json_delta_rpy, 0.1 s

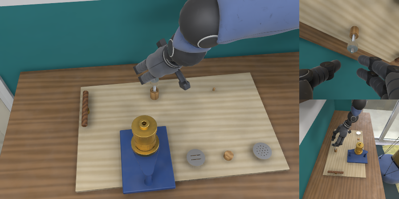R 922 -178 934, 59 -4 -81, -5 100 -8, 33, tips 0 -29 177, 15 27 178, -15 27 178. Camera 424 88 1551, 53 -26 -81, -46 -89 -1

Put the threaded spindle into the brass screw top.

{"arm": {"position": {"x": -0.6, "y": -0.5, "z": -3.2}, "rotation": {"roll": 0.3, "pitch": 1.0, "yaw": 0.3}}}
